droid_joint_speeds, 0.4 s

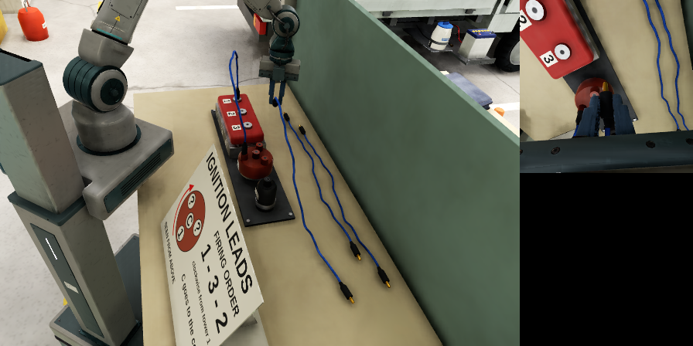R joints 9 35 -46 106 22 54 98, 389 -343 236, -12 -4 -99, 33 -95 0, 16. Torso joints 615. Base. Camera -521 -678 839, 68 27 -68, 43 -90 7

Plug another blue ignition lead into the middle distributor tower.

[-0.26, 0.40, -0.32, 0.02, -0.41, 0.28, 0.53, 1.00, 0.000, 0.000, 0.000, 0.000]
